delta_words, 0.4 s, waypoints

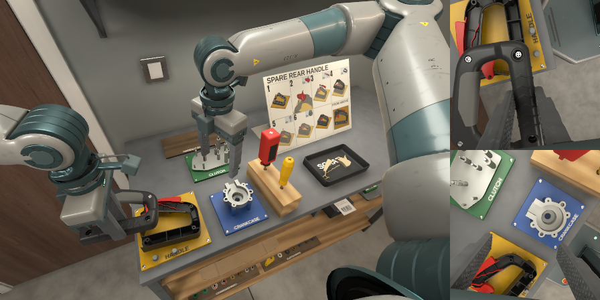R -16 401 369, -1 100 1, 70 1 -71, 95. L -233 441 210, -1 100 0, 26 0 -97, 29. Base. Head -24 44. Camera 595, 0 70 72, 100 0 0

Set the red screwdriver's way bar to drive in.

R right 122 up 53 away 21 ccw 43 tipright 1 open 25 L right 90 down 34 away 29 tipright 1 close 29 B500500500
